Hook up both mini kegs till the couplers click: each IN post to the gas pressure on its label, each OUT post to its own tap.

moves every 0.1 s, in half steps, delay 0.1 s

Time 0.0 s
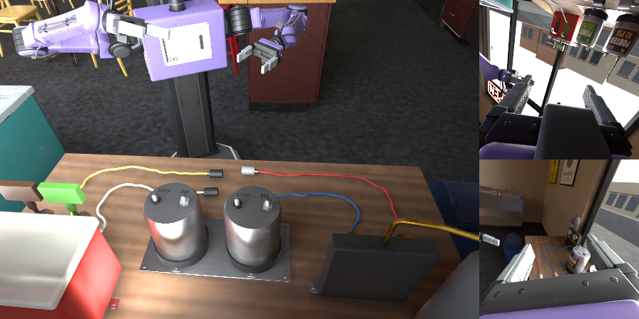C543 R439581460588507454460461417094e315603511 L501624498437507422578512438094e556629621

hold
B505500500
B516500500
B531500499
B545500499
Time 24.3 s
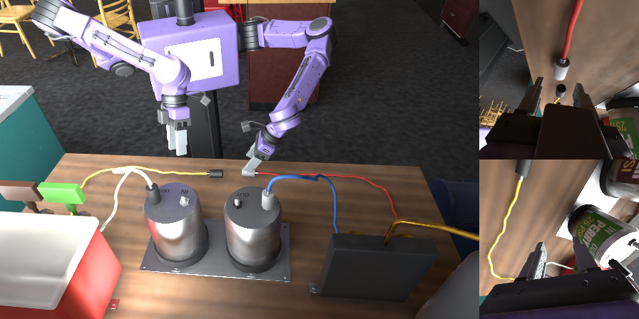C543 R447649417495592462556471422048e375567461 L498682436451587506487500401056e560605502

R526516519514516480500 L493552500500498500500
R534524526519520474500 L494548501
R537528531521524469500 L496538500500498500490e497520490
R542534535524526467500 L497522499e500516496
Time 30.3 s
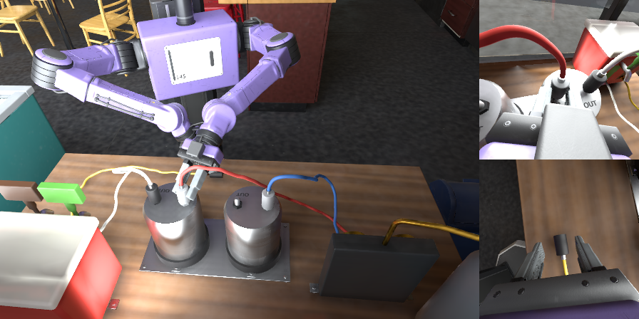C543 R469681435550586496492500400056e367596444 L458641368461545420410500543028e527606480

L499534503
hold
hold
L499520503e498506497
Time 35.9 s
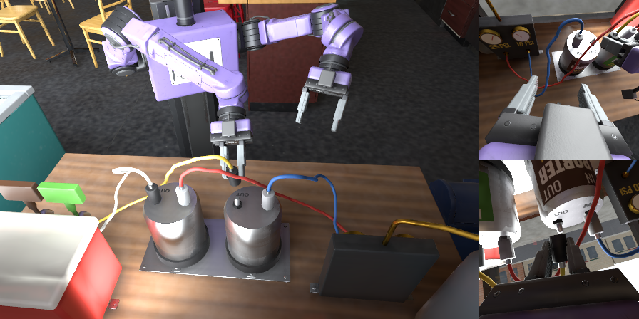C543 R489633371502556417600491497028e419578458 L539617399471575440410500543075e564596513

R508500455484482517500
R505500469488486512500
R503498482
R500500493
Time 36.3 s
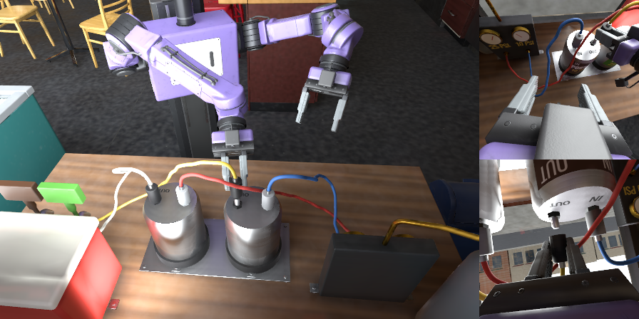C543 R491633365506550413600499506028e420581457 L539617399471575440410500543075e564596513

hold
hold
hold
R500508500
R500516500
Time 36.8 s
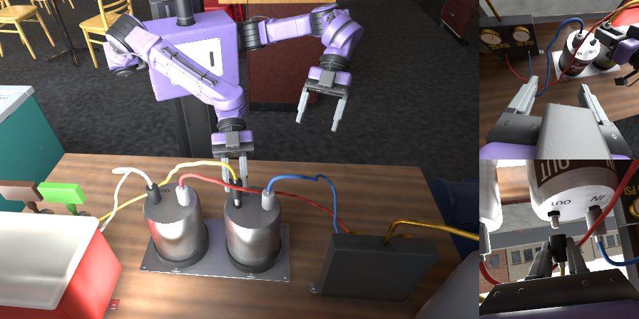C543 R490633365506549413600499507028e420581456 L539617399471575440410500543075e564596513

R500524500
R500528500
R500530500
R500532500
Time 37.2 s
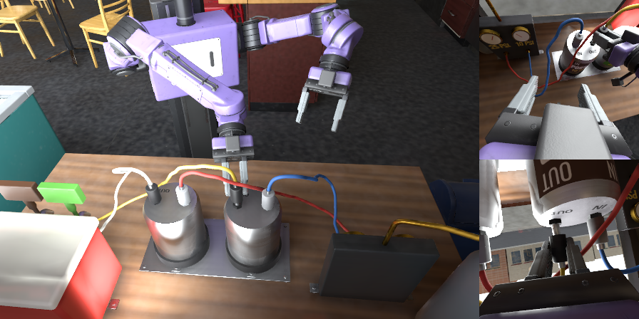C543 R491638365506549413600499507028e421582456 L539617399471575440410500543075e564596513

R498532501
R499540498501500502500
R499540498
R499542498
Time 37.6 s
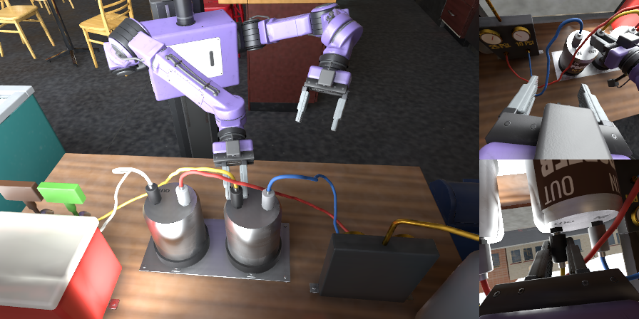C543 R491640365506547412600499507028e422583455 L538616400471575440410500543075e564596513

R499542498
hold
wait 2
R499520498
R499508498
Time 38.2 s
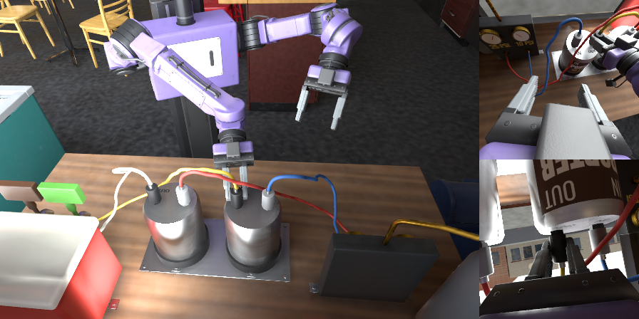C543 R490641365506546411600499507028e422584455 L538616400471575440410500543075e564596513

R499500498
R499496498
R499494498
hold
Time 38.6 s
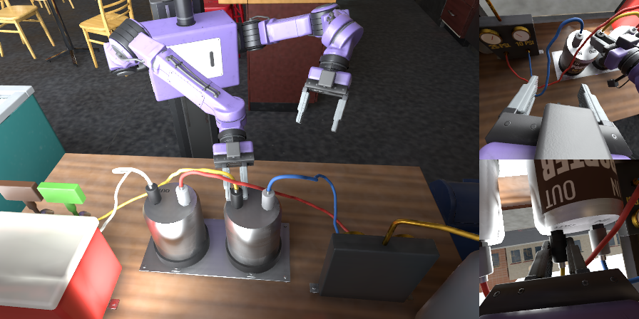C543 R491641365506549413600500507028e422583455 L539617399471575440410500543075e564596513

hold
R500498500
hold
hold
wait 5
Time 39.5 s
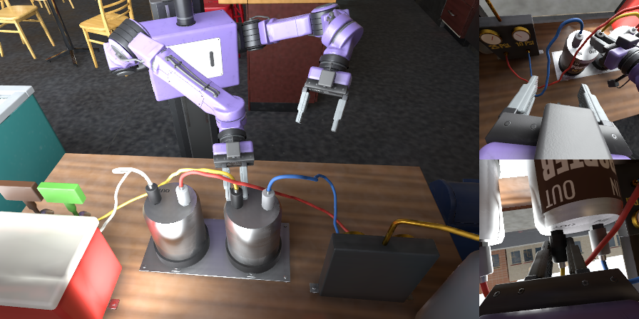C543 R491641365506549413600500507028e422583455 L539617399471575440410500543075e564596513

R500500500500500500513
hold
hold
R500498507
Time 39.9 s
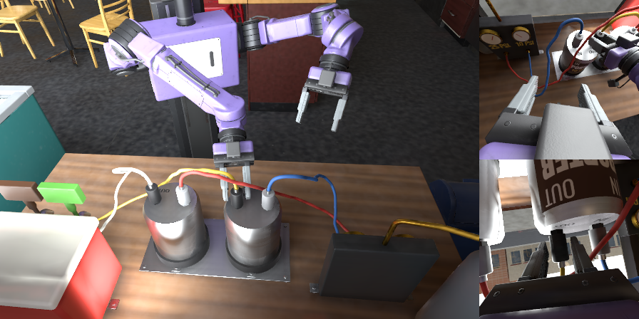C543 R491641365506549413600500507041e422583455 L539617399471575440410500543075e564596513

R499492517500500500516
R498484539507500500500
R494476564514500501518
R493466586524500502500
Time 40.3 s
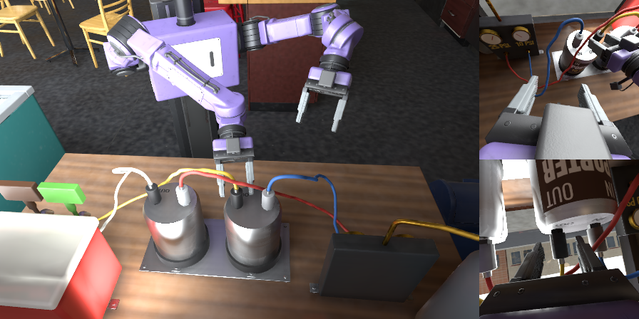C543 R490639370506552415600500507075e420579457 L539617399471575440410500543075e564596513

R491460601534500503500
R494462602539500502500
R494466595539500502500
R496476575533500504500
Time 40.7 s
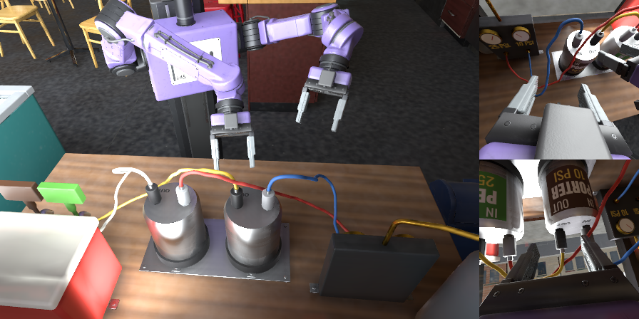C543 R489632387506568427600499507075e413571461 L539616399471575440410500543075e564596513

R497484553525500503500
R497492530517500501500
R499496514
R499498505
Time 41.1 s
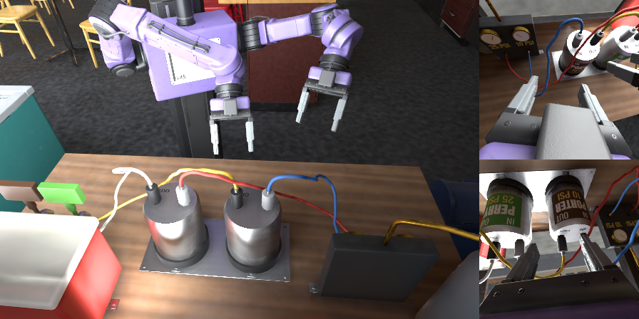C543 R489630394505576435600500507075e411570461 L539617399471575440410500543075e564596513

hold
hold
hold
hold
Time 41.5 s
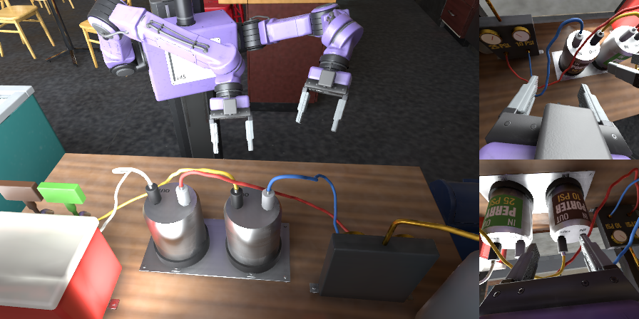C543 R489630394505576435600500507075e411569461 L539617399471575440410500543075e564596513

hold
hold
hold
hold
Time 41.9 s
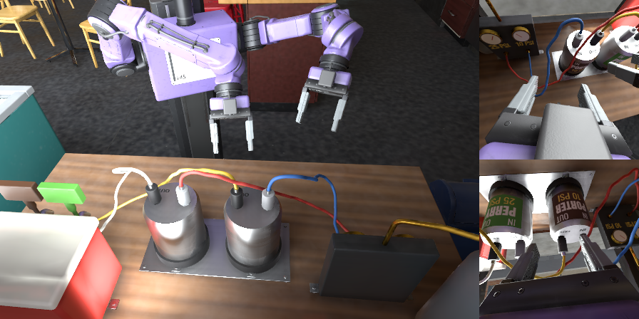C543 R489630394505576435600500507075e411569461 L539617399471575440410500543075e564596513

done
